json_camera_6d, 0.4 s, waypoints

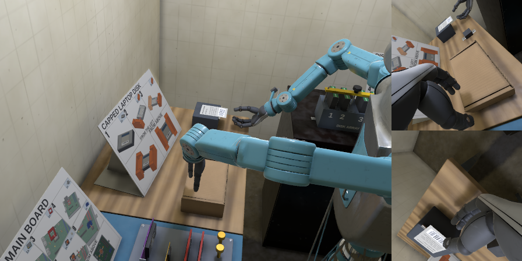R 175 -70 1569, -98 -15 10, -6 80 59, 30, tips 15 24 125, 21 69 125, 4 69 125. L -1 153 1119, -5 89 45, 8 45 -89, 56, tips 15 -11 125, 21 -82 125, 4 -82 126. Base. Camera 939, 7 -80 -59
{"right": {"position": [0.175, -0.070, 1.569], "rotation": [0.165, -0.577, 0.800, -0.064, 0.803, 0.592], "gripper": 0.030, "thumb": [0.015, 0.024, 0.125], "index": [0.021, 0.069, 0.125], "middle": [0.004, 0.069, 0.125]}, "left": {"position": [-0.001, 0.153, 1.119], "rotation": [0.995, 0.009, 0.099, 0.084, 0.449, -0.890], "gripper": 0.056, "thumb": [0.015, -0.011, 0.125], "index": [0.021, -0.082, 0.125], "middle": [0.004, -0.082, 0.126]}, "base": [0.000, 0.000, 0.000]}

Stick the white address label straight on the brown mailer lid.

{"right": {"position": [0.170, -0.071, 1.570], "rotation": [0.166, -0.577, 0.800, -0.064, 0.803, 0.592], "gripper": 0.029, "thumb": [0.015, 0.025, 0.125], "index": [0.021, 0.068, 0.125], "middle": [0.004, 0.068, 0.125]}, "left": {"position": [-0.001, 0.154, 1.118], "rotation": [0.995, 0.010, 0.101, 0.086, 0.448, -0.890], "gripper": 0.056, "thumb": [0.015, -0.011, 0.125], "index": [0.021, -0.082, 0.125], "middle": [0.004, -0.082, 0.126]}, "base": [0.000, 0.000, 0.000]}
